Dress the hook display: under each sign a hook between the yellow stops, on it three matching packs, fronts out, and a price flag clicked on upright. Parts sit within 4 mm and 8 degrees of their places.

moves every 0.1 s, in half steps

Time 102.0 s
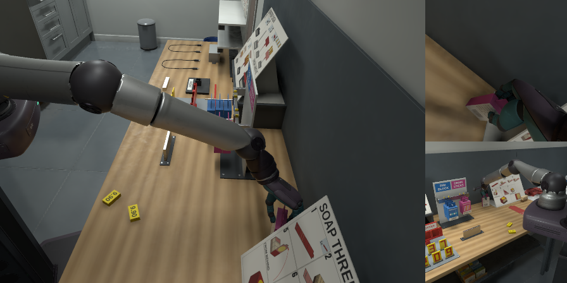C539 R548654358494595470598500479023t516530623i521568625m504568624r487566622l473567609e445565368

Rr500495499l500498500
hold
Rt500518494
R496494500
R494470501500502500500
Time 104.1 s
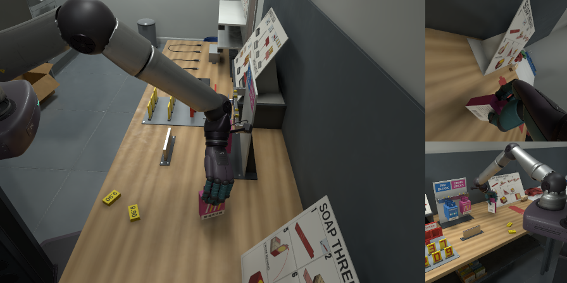C539 R504648373472595488538500408023t515529624i521566625m504566624r487565622l473565609e442540379

R440506551500546500500
R452506544501536502500
R465504531501526502500
R478502518501516502500
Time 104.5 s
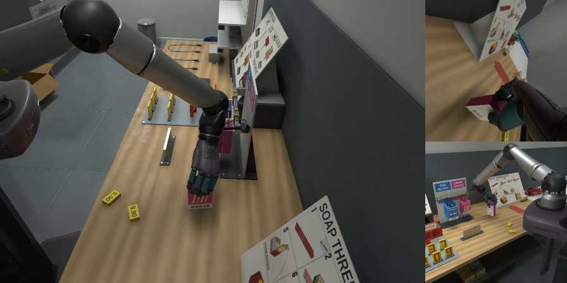C539 R495649381470595496514500401023t515529624i521566625m504566624r487565622l473565609e442541382

R487500510500510500500
hold
R497498502500502500500
hold
hold
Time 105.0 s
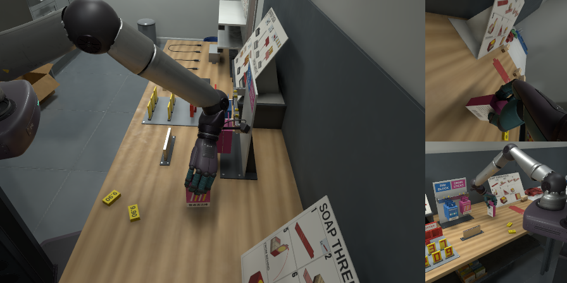C539 R494649382470595497511500401023t515529624i521566625m504566624r487565622l473565609e442541383

hold
R497508499501498502500
R498520501501494502500
R500528500501492502500
R500528500
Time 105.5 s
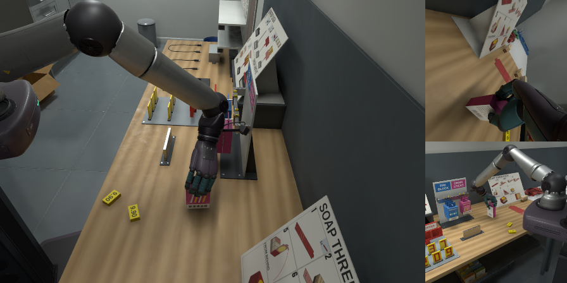C539 R494652383469595496514501401023t515529624i521566625m504566624r487565622l473565609e443543383

R500518500500496500500
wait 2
R497498499
hold
Rt499514496i500492498m500498499r500496499
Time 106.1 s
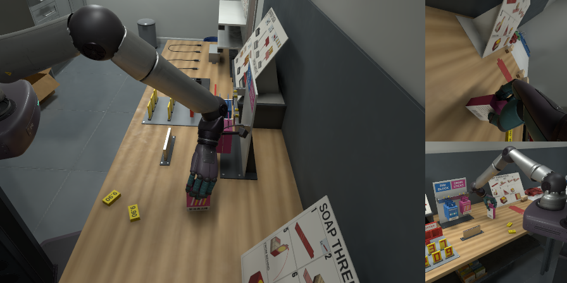C539 R494654383469595496516501401023t515529624i521566625m504566624r487565622l473565609e444545383

Rt500505499i500497499m500499500r500499500
Rt500499500i500501500m500501500r500501500l500501500
Rt500497500i500503500m500503500r500503500l500504500
Rt500495500i500505500m500505500r500505500l500506500
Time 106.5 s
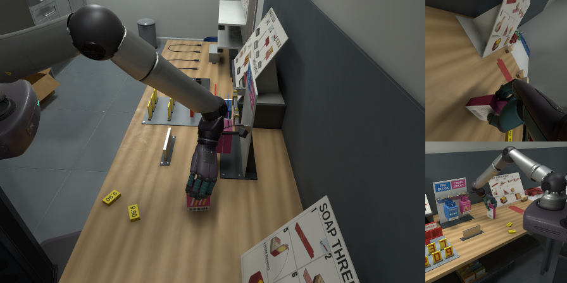C539 R494654383469595496516501401028t515526624i521569625m504568624r487567622l473567609e444545383

Rt500488500i500511500m500511501r500514499l500513500
Rt500490500i500509500m500508501r500510499l500512500
Ri500505500m500505500r500507499
Rt500498500
